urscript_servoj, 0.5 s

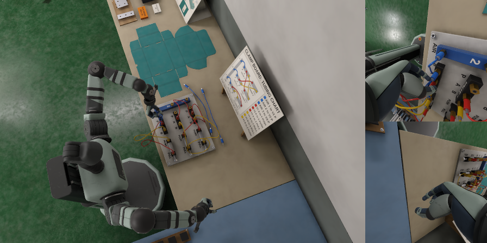R joints 156 16 -18 114 -13 -19 -141, 494 -345 940, 64 -38 -67, -18 78 -60, 13, tips 13 22 105, 13 58 106, 5 36 62, -8 34 56. L joints 143 64 33 121 54 -34 125, 395 247 893, 51 -56 -66, 79 -1 62, 9, tips 13 -22 105, 13 -50 103, 6 -37 62, -8 -34 55. Torso joints 658. Base. Camera 385 -374 2408, 8 33 -94, 94 -33 -4
servoj([2.7155, 0.2816, -0.3190, 1.9962, -0.2242, -0.3302, -2.4613]) # right
rq_move(215) # right
set_thumb([0.013, 0.022, 0.105]) # right
set_index([0.013, 0.058, 0.106]) # right
set_middle([0.005, 0.036, 0.062]) # right
set_ring([-0.008, 0.034, 0.056]) # right
servoj([2.5012, 1.1196, 0.5844, 2.1113, 0.9455, -0.5910, 2.1783]) # left
rq_move(228) # left
set_thumb([0.013, -0.022, 0.105]) # left
set_index([0.013, -0.050, 0.103]) # left
set_middle([0.006, -0.037, 0.062]) # left
set_ring([-0.008, -0.034, 0.055]) # left
set_torso([0.658])
set_base([0.000, 0.000, 0.0000])

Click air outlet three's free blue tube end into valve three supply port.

servoj([2.7128, 0.2783, -0.3142, 1.9884, -0.2226, -0.3369, -2.4551]) # right
rq_move(213) # right
set_thumb([0.013, 0.022, 0.104]) # right
set_index([0.012, 0.058, 0.106]) # right
servoj([2.4581, 1.1013, 0.5772, 2.0882, 0.9209, -0.5779, 2.1709]) # left
rq_move(162) # left
set_thumb([0.013, -0.021, 0.105]) # left
set_index([0.011, -0.089, 0.103]) # left
set_torso([0.657])
